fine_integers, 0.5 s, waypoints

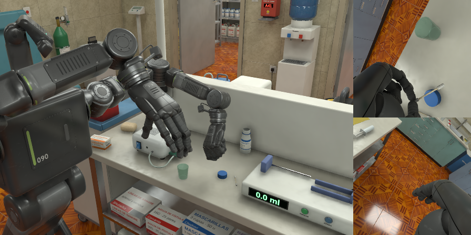R 472 39 393, 0 0 -100, 100 0 0, 96, tips 15 -12 123, 21 106 124, 4 106 125, -13 107 122, -28 104 102. L 361 488 78, 36 23 -90, 14 95 30, 0, tips 18 -37 106, 20 -52 108, 6 -44 63, -10 -42 57, -22 -42 52. Camera 893 -465 750, -55 72 -42, 80 60 -3
47232,3856,39305,-22208,-22218,38,9600,1492,-1201,12307,2112,10562,12425,393,10631,12533,-1256,10666,12164,-2816,10434,10224,36088,48839,7837,2708,27537,3838,0,1795,-3677,10589,2021,-5187,10766,641,-4450,6299,-1001,-4231,5672,-2168,-4151,5165

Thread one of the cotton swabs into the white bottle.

47217,3851,39310,-22216,-22213,18,9600,1492,-1200,12307,2112,10562,12425,393,10631,12533,-1256,10666,12164,-2816,10434,10224,36226,56523,12007,-1442,25257,4996,52,1825,-4071,10398,2053,-4734,10479,638,-4452,6290,-1008,-4233,5706,-2130,-4154,5167
